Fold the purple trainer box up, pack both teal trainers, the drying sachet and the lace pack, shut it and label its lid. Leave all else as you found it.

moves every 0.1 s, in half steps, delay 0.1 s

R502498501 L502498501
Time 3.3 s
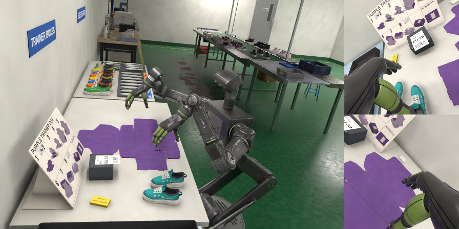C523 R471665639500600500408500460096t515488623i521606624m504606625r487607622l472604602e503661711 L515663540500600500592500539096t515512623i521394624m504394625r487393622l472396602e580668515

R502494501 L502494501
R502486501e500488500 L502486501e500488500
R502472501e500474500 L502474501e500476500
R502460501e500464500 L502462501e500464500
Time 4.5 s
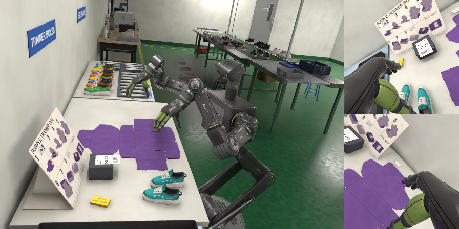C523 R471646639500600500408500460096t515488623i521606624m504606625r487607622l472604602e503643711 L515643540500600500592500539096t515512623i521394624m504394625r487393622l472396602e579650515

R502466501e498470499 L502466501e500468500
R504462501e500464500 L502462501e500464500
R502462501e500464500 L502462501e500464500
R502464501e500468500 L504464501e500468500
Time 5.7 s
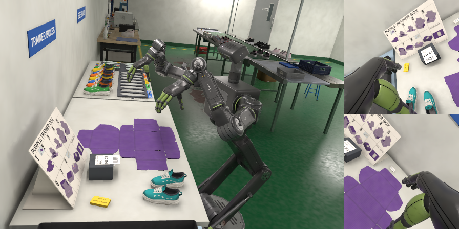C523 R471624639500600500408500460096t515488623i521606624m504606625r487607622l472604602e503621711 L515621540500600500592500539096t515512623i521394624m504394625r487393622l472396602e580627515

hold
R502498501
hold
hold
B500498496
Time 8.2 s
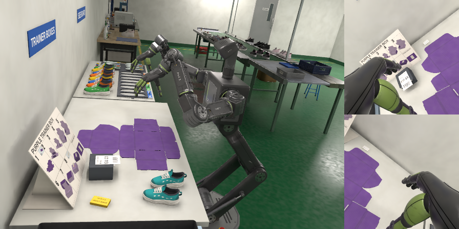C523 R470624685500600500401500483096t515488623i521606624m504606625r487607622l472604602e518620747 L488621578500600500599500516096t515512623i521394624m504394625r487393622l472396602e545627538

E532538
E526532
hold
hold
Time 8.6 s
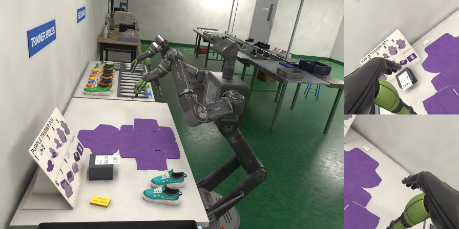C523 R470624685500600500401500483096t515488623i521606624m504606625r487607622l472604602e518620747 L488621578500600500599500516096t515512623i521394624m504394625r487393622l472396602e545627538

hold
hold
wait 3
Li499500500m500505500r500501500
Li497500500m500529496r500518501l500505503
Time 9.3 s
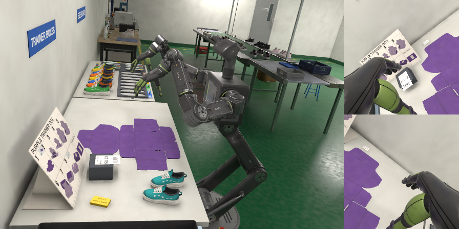C523 R470624685500600500401500483096t515488623i521606624m504606625r487607622l472604602e518620747 L488621578500600500599500516096t515512623i521394624m504394625r487393622l472396602e545627538

Li496500500m501553477r500547490l503533506
Li496500500m502551460r502561461l507560489
Li497500500m502528457r503541450l507555459
Lm501509473r502515460l502526455
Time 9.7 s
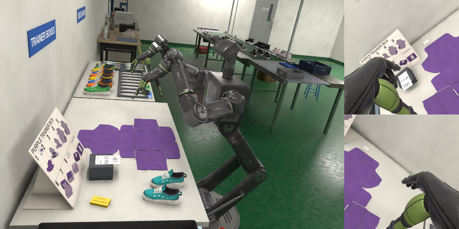C523 R470624685500600500401500483096t515488623i521606624m504606625r487607622l472604602e518620747 L488621578500600500599500516073t515512623i516395624m505453593r489454595l477448600e545627538

Lm500501490l501504474
Lm500501497l500499491
Lr500500498l501500496
Ri499500500m500495500r500499500
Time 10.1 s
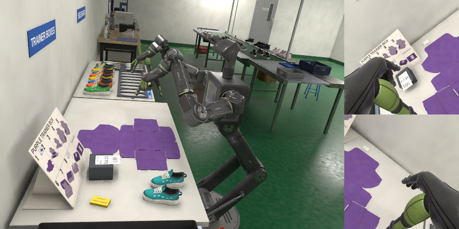C523 R470624685500600500401500483096t515488623i521606624m504606625r487607622l472604602e518620747 L488621578500600500599500516071t515512623i515396624m506456575r490460567l479462562e545627538

Ri497500500m500471496r500482501l500495503 Lr500500499
Ri496500500m501447477r501452490l503467506
Ri495500500m502449460r502439461l507440489
Rm502472457r502459450l507445459
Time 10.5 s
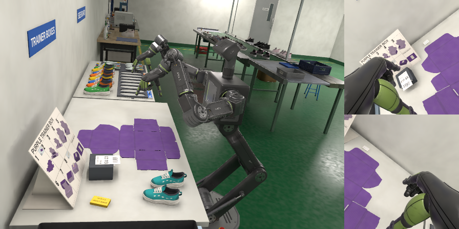C523 R470624685500600500401500483086t515488623i518605624m504572618r488582621l473592608e518620747 L488621578500600500599500516071t515512623i515396624m506457574r490460566l479461560e545627538

Rm501491473r501485464l502474455
Rm500499490r501498483l501496472
Rm500499497l500501491
Rr500501496l500501497
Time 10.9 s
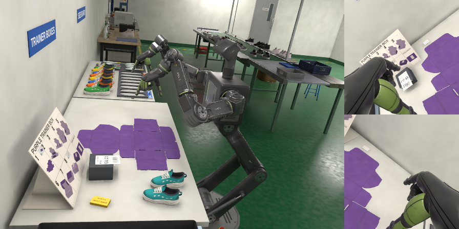C523 R470624685500600500401500483072t515488623i515605624m506544575r490540569l479539562e518620747 L488621578500600500599500516071t515512623i515396624m506457574r490460566l479461560e545627538

Rr500500498l500500498
Rr500500498
Rr500500499
hold
R503502496498500498500
R504512488493500495500
R505522481486500489500
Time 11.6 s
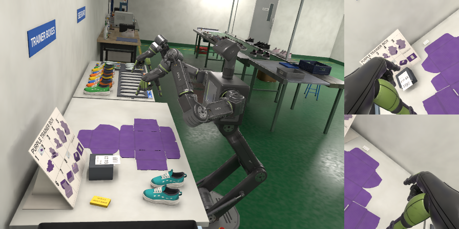C523 R470624685501600499401501483071t515488623i515605624m506543574r490540566l478539559e518620747 L488621578500600500599500516071t515512623i515396624m506457574r490460566l479461560e545627538

R507530473480502485500e500516502
R508538463473504479500e500520502
R512546453468506472500e498526500
R517550446461508465500e498534500
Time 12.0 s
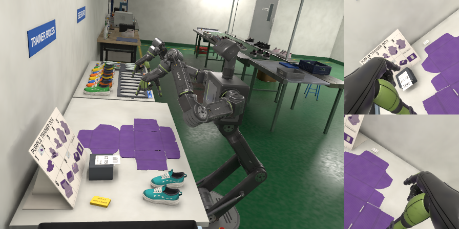C523 R471631678512598485402509484071t515488623i515605624m506543574r490540566l478539559e518623748 L488621578500600500599500516071t515512623i515396624m506457574r490460566l479461560e545627538

R520552440456512458500e501536504
R524552439452518449500e503540505
R527548436449524441500e504544503
R527540434446530432500e506552501
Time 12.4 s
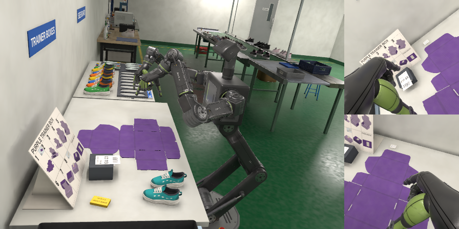C523 R476642664537580453407535486071t515488623i515605624m506543574r490540566l478539559e518631748 L488621578500600500599500516071t515512623i515396624m506457574r490460566l479461560e545627538

R523530435443534426500e508552501
R516522438443538418500e510552502
R506508442442540411500e510552500
R495492446442542407500e511548498
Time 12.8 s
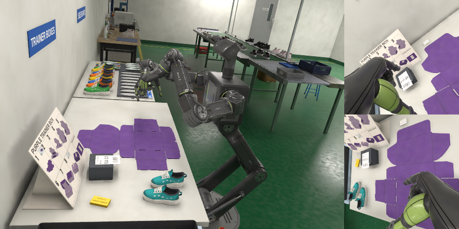C523 R481647648552526418435574483071t515488623i515605624m506543574r490540566l478539559e520642748 L488621578500600500599500516071t515512623i515396624m506457574r490460566l479461560e545627538

R484480451443540405500e509544493
R473470455443538405500e506540489
R464462462445536406500e503538484
R455460466446534408500e499530482
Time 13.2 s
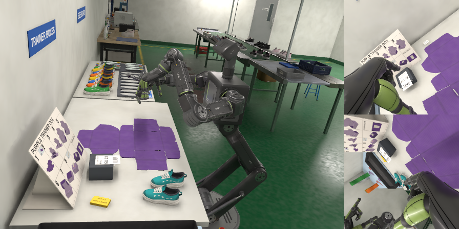C523 R476641637519460410487590458071t515488623i515605624m506543574r490540566l478539559e522651747 L488621578500600500599500516071t515512623i515396624m506457574r490460566l479461560e545627538

R450462469448532410500e494524477
R450474473452530411500e492520474
R452490474458528408500e491518470
R456512472465526407500e489516468
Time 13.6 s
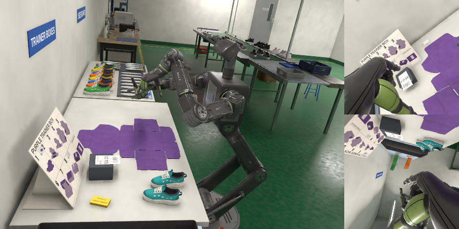C523 R463633631461436434528560425071t515488623i515605624m506543574r490540566l478539559e520656743 L488621578500600500599500516071t515512623i515396624m506457574r490460566l479461560e545627538

R466534470473524408500
R481556468481520406500
R497574469487518405500e489510468
R510588473495516408500e491510470
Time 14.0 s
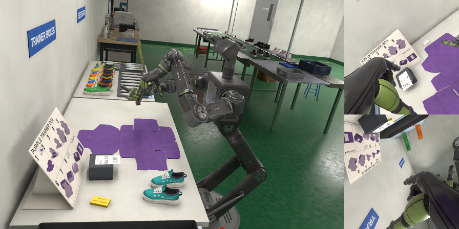C523 R453642626415470456540516410071t515488623i515605624m506543574r490540566l478539559e518659736 L488621578500600500599500516071t515512623i515396624m506457574r490460566l479461560e545627538

R526596478503514409500e490506472
R536596488507514412500e491502478
R547594498510512416500e493500483
R554586507513510421500e494498487
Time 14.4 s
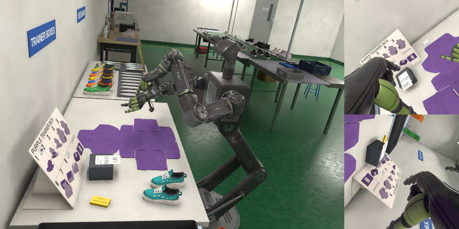C523 R457665621411532467532490406071t515488623i515605624m506543574r490540566l478539559e516661730 L488621578500600500599500516071t515512623i515396624m506457574r490460566l479461560e545627538

R556574515516510426500e496498489
R557560524517510432500e495496493
R558550528517508436500e496496497
R554538531515508444500e498496500
